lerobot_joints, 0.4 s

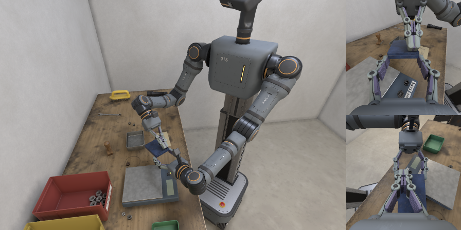R joints 12 17 105 69 -92 -56, 506 -111 158, 18 79 -59, 96 -26 -4, 0. L joints 37 -11 47 67 -96 85, 531 -98 118, -25 -94 -24, -97 26 3, 71. Torso joints 825. Camera 935 306 766, -62 -52 -59, -63 78 -3
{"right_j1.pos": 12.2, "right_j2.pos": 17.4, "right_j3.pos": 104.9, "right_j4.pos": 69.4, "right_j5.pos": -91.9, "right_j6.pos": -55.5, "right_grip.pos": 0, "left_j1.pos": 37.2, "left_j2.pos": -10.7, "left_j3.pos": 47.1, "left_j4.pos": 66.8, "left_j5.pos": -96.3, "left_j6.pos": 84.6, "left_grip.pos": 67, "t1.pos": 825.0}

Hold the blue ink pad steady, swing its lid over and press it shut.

{"right_j1.pos": 14.3, "right_j2.pos": 18.9, "right_j3.pos": 105.7, "right_j4.pos": 70.9, "right_j5.pos": -93.1, "right_j6.pos": -53.2, "right_grip.pos": 38, "left_j1.pos": 37.6, "left_j2.pos": -10.6, "left_j3.pos": 45.9, "left_j4.pos": 67.3, "left_j5.pos": -96.2, "left_j6.pos": 84.0, "left_grip.pos": 55, "t1.pos": 825.1}
